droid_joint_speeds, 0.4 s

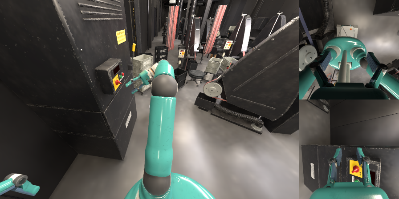R joints 88 8 75 55 107 -13, 253 -568 1231, 78 43 -46, 49 5 87, 43. L joints -57 22 67 -11 107 55, 301 -37 1296, 0 0 -100, 0 -100 0, 96. Torso joints 567. Camera 72 -84 1555, 11 -77 -63, -99 -14 0

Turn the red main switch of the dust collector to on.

[0.07, 0.11, 0.22, 0.48, -0.20, 0.31, 0.55, 0.00, 0.00, 0.00, 0.00, 0.00, 0.00, 0.00, 0.000]
